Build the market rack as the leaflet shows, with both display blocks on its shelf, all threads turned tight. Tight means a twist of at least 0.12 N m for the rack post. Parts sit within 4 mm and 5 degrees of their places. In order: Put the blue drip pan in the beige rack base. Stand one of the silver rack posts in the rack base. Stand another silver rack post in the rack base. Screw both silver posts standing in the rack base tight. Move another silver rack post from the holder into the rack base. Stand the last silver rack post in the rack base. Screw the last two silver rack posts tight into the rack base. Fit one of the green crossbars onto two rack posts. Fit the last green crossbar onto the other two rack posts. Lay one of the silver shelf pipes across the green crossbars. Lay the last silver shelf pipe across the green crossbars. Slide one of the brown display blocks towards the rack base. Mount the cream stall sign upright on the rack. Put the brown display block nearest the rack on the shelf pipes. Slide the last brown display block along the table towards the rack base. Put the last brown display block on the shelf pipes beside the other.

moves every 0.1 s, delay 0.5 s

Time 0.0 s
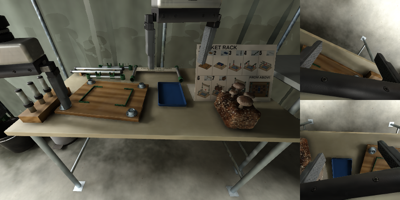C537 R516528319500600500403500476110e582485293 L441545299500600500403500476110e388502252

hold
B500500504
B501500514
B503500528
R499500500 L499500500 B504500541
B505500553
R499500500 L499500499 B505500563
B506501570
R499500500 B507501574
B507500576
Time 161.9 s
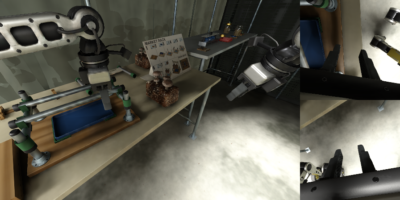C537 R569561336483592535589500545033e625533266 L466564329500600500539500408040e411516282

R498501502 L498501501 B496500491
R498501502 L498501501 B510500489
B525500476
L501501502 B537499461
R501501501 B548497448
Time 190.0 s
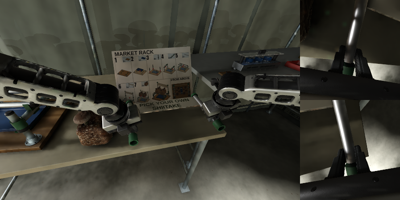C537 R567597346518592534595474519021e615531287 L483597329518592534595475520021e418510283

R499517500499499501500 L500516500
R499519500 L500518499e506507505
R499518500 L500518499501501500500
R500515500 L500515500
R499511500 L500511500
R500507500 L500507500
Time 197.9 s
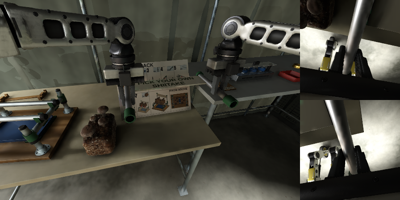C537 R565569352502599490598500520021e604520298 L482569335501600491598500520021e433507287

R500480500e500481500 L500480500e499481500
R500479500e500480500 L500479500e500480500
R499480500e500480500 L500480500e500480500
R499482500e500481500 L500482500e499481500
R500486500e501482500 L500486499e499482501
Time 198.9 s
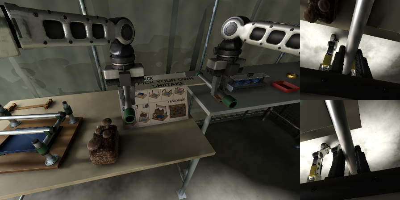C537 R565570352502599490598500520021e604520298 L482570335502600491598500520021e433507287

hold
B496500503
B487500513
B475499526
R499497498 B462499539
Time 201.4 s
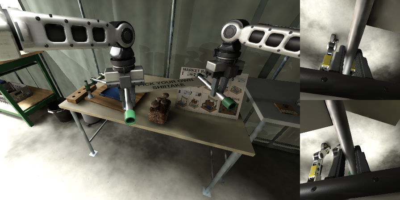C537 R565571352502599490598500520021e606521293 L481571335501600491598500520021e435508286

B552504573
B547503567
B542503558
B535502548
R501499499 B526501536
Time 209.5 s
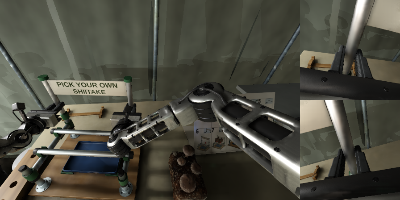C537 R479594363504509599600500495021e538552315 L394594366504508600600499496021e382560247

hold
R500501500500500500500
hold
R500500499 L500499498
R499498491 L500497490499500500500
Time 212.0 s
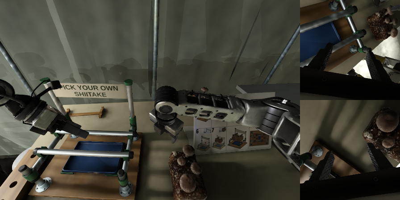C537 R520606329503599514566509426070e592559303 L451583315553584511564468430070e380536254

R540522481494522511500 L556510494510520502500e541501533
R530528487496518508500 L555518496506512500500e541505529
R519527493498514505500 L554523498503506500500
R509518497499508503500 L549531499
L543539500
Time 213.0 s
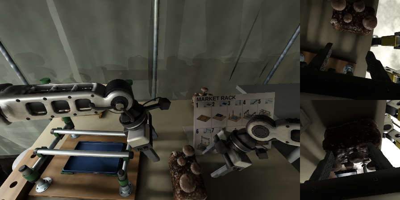C537 R555619308459591500502500400070e625536265 L510596308540592500502499400070e421539289

L500508500
hold
hold
hold
hold
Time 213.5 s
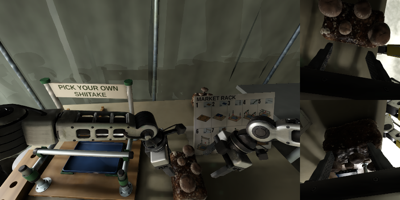C537 R555619308460592500502501400070e625536265 L519619308540592500503499400070e430551289

R499508500 L500508499501500499500
R499517500 L500517499
R499526499499500500500 L500526499
R499532499 L500532499500501500500
R499537499 L500537499
R500538500 L500538500
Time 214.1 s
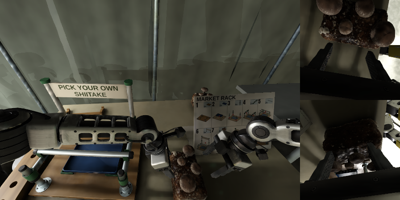C537 R555619308460592500502501400070e625537266 L519620308540592501503500400070e429552289

R500537500 L500536500
R500534500 L500534500
R499528500 L501528500
R498521500 L502520500
R495512501e495507507 L505511500
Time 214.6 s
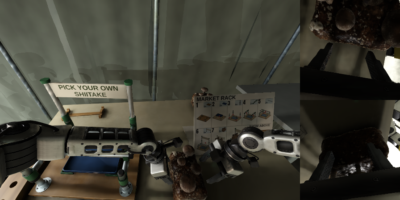C537 R554635308460591499502500400070e623547270 L519636307541591501502500400070e432562287

R493506500e497504505 L508505501
R491501500 L510501500
R489500499 L511499500
R487497500 L513497499
R485496500 L515495499
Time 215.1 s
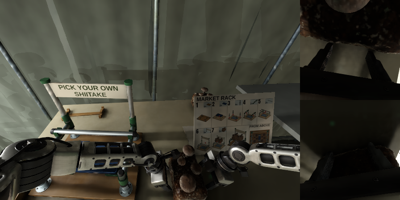C537 R554650308460591499502500400070e619556273 L520650307541591501502500400070e437569284

R485496500
R484495500 L515493498501500496500
hold
hold
R484489499 L515487498
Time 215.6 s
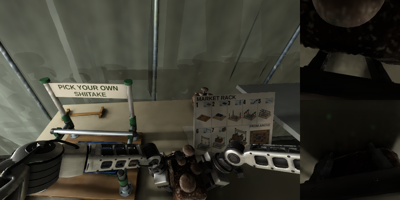C537 R552652308462593499502499400070e618557274 L522652308538592501502500400070e440570284

R484482499 L515480498
R484475500 L515473498
R483471500500500505500 L514468498e498484507
R482466501 L512463499e496481508
R479463501 L510461500
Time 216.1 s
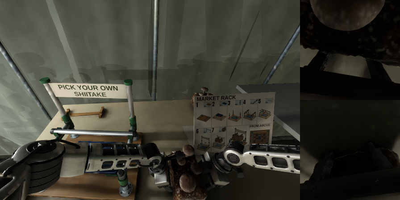C537 R552652308463593499502499400070e619557274 L522652308538593501502500400070e440569284

R475462502 L505461501
R471463503 L501460501500501495500
R467465504 L497462503
R464466505500501505500 L495464503
R461469506 L492467504500501496500
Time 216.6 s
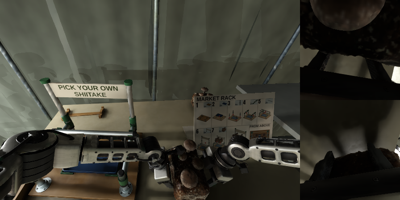C537 R551638308463593499502500400070e621550272 L520638308537593501502500400070e436561287

R459471507 L489469505
R457473507 L487472505
R456475508 L486474506501501495500
R455477508 L485476506
R454479508501501504500 L484478506
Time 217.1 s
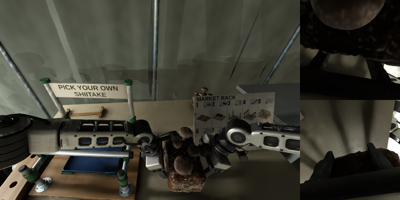C537 R542623310463593499501499400070e620550275 L512624311537593501501500400070e425552288

R453481508 L483480506500501496500
R453482508 L483481506
R453483508e469511527 L483482506500501495500
R452484508e467509527 L482483506
R452485508501501505500 L482485505
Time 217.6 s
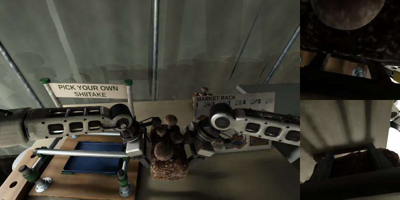C537 R525612315463593499500499400070e611557286 L495612316538593501501500400070e411546284

R452487508 L482485505500501496500
R452487508 L482486505
R452488508 L482487505e488495490
R451489507 L481489505500502495500e488497489
R451490507 L481490505e489499489
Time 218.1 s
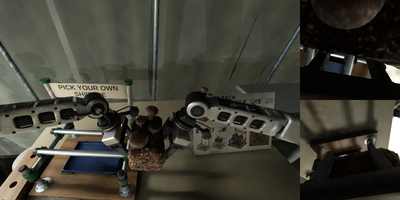C537 R509606319463593499500499400070e596562299 L479607320538593500500500400070e400543277

R451491507501501505500 L481490504e490499490
R452491506 L481490504
R452492506 L482491503
R452492506502502504500 L481492504
R452493505 L481493503500502495500
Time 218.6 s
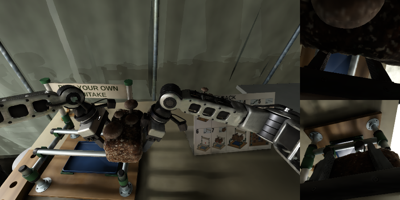C537 R491603323463593499499498400070e578564308 L461603324538593500499500400070e392541270

R451493505 L481494503
R452494505 L481494503500502496500
R452495503 L481494504
R452496503 L481495503
R452496502 L480496503
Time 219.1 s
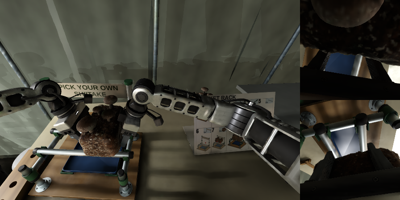C537 R472601327463593499499499400070e559564313 L442601328537593500499500400070e387540264

R452497502 L481496503
R453498502 L481497503
R453500501 L481499502
R454502500 L482501501
R458503500 L487503501
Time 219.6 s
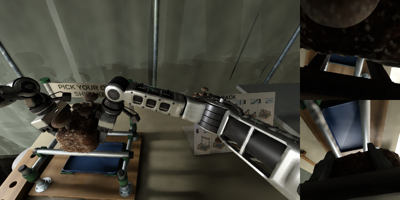C537 R452601329463593500498499400070e540561312 L423602330537593499498500400070e385541260

R465503500 L494503501
R476500499 L504499501
hold
hold
hold
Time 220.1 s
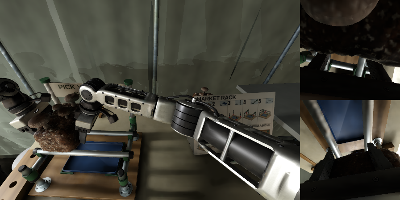C537 R433605331463593499499499400070e521558307 L403605331537593500499500400070e385542260

hold
R490498498500503504500 L518498501500503494500
R491501498500504504500 L519501502500504494500
R491504498501504504500 L519504502500505494500
R491505498501504503500 L519505502
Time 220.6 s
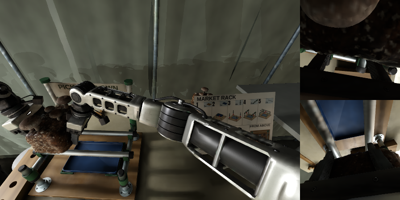C537 R429606331463593500499499400070e517557305 L399606331537593500499500400070e385543260

R491507498 L519506501500504495500
R490507498e496500497 L518506500
R489506498 L517505500
R489502499 L517502500
R489500498500502504500 L517499500
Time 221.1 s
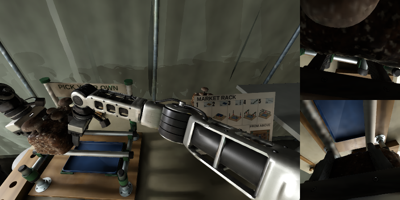C537 R430609331463593501496499400070e518559304 L400610332538593499496500400070e386545262

R490497499
R492496499500502503500 L514496500500502496500
R495497500500501502500 L509497500500501497500
R498496500500500501500 L504497500500500498500
R502496500500500500500 L498497500500500499500
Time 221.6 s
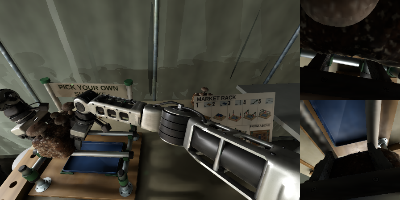C537 R430614331463593501495499400070e518560304 L400614332537593498495500400070e388547263

R506495499500500499500 L493495501501500500500
R509495499 L491493501500499501500
R506497500 L494496500
R502499501500500500500 L498498500500500500500
R500500500
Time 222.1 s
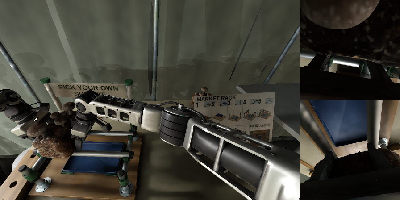C537 R430613331463593501495499400070e518560304 L400614332537593498496500400070e387547263

hold
hold
L500497500500500499500
L499494500
L498492500500500498500
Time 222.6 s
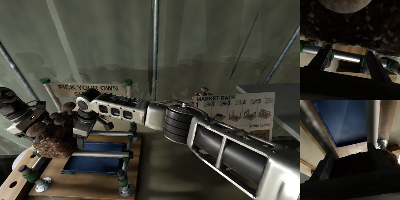C537 R433612331464593501496500400070e520561306 L398613332536593499496500400070e387546263

L499491500499500497500
L501492500
L503494500500500498500
L504496499
L505499499
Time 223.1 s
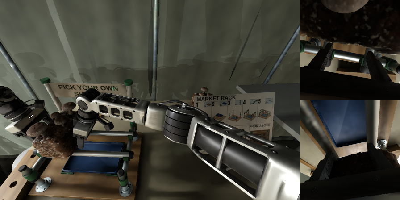C537 R433612331464593501496499400070e520561306 L397610332539592499496500400070e387546263

hold
hold
L502500500e500496501
L503500500
hold
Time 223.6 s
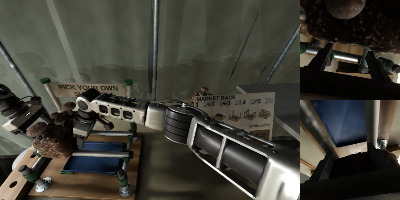C537 R433612331464593501496499400070e520561306 L399608332541591498496500400070e387545263

hold
hold
R500488500 L499495500
R500476500 L495490500
R500466500 L493480500
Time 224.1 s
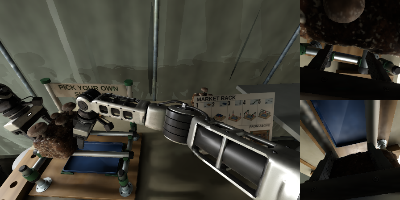C537 R433613331464593501496499400070e520561306 L399608332541591498496500400070e387544263

R500462500 L494472501
R502459500 L496463501
R506460499500499500540 L498458500
R516466496 L498454499502500501500
R527474493500500500500 L498452498506501501500
R540483490e541504514 L497449496511500502500
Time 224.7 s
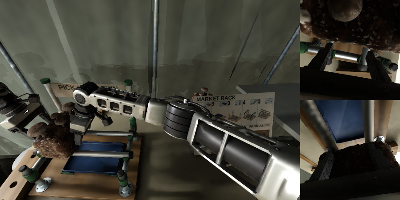C537 R432602331464593501496499400070e521555308 L397602332541591498496500400070e386541262

R549489487499500501500e550508513 L497447493514500504500
R554493486e554508510 L500446489517500504500
R555494486 L504445486518500504500
R555494486500500500500 L506446484518500504500
R555493487 L508449484518500504500
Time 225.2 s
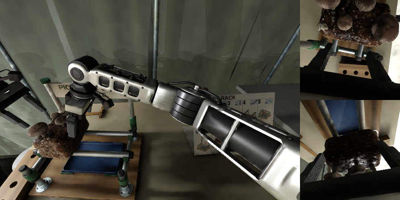C537 R441584329463593501496500400110e532551314 L396578332540592504496506400070e382531257

R556493488 L507456485515500503500e493493471
R556492488 L505465488512500503500e496494479
R555491488 L503481493507500501500e498497488
R555491488
R555490488 L500500500
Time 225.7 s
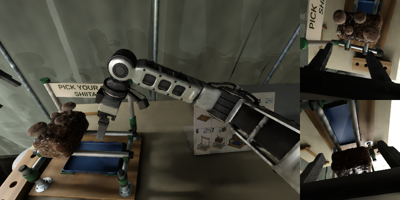C537 R470579322462592502496500400110e560555316 L397549325532589533494537407070e374525238

R555490488
R555489488
R555488488
R555488489499500499500
R553488489
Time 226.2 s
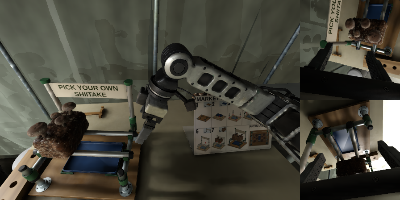C537 R499574316462592502496500400110e588554308 L399537321529583547493551414070e373524232

R545489490499499499500
R535491493
R520495496
hold
hold
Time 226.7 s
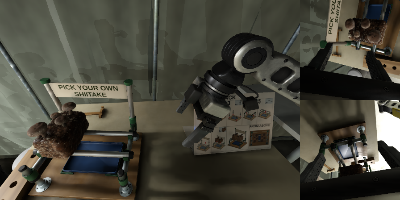C537 R531567309463593502496500400110e614545287 L399537321530583546493550414070e373524232

hold
hold
R500504501e500504501 L500504500e500504501
R500512501e500511500 L500512500e500512501
R500520500e500517499 L500520500e500518500
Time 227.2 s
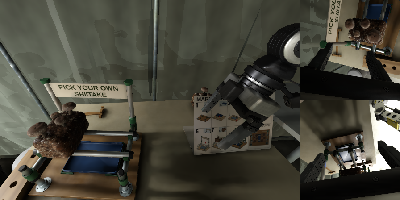C537 R541565307463593501497500400110e621539276 L399537321530583546493550414070e373524232

R500525500e501520498 L500525500e500521499
R500526500e501522498 L500526500e500523499
R500523500e500523500 L500524500e500523500
R500522500e500523500 L500523500e500523501
R500521500e500522500 L500521500e500522501
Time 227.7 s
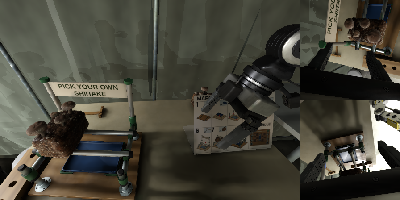C537 R541565307464593501496499400110e621540276 L399538321530584546493550414070e373525232

R500521500e500521500 L500520500e500520501
R500517500e499520501 L499517500e500518501
R500511500e499517503 L500511500e501514502
Re499509503 L500504500e501506503
hold
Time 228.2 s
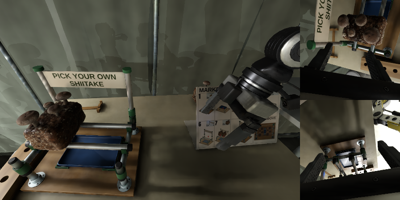C537 R541566307464593501496499400110e622540275 L399539321530584546493550414070e373526231

hold
hold
hold
B500500502
B499500507
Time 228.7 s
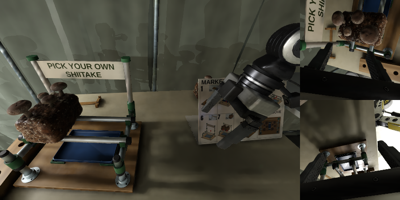C537 R541564307464593501497500400110e621539276 L399537321530584546493550414070e373523232

B499500515
B498500524
B498500533
R499500500 L499500499 B498500542
B497500549
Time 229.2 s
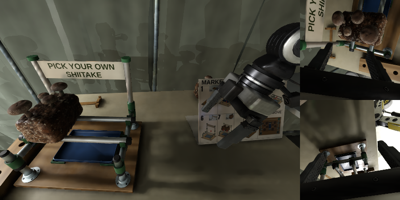C537 R541565307464593501496499400110e621539276 L399537321530584546493550414070e373523232

B496500556
B496500562
B496499568
L499500500 B496499573
B495500577
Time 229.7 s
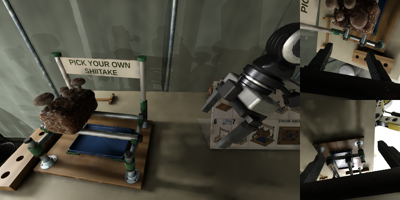C537 R541565307464593501497499400110e621539276 L399537321530584546493550414070e373524231

B495500580
R499500500 B495500582
B495499583
R500500500 B495499583
B495500583
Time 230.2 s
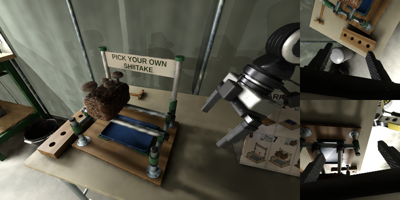C537 R541565307464593501497499400110e623539273 L398537321530584546493550414070e374524236

B495500581
B495500579
B495500575
B496500571
B496499566
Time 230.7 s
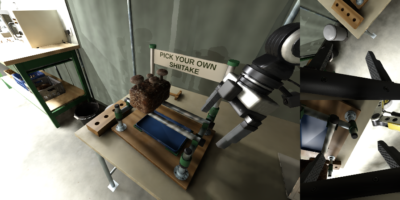C537 R541565307464593501497499400110e621539277 L398537321530583546493550414070e373524231

B496499560
L501500500 B497500553
B497500546
R500500500 B498500538
L501500500 B498500530
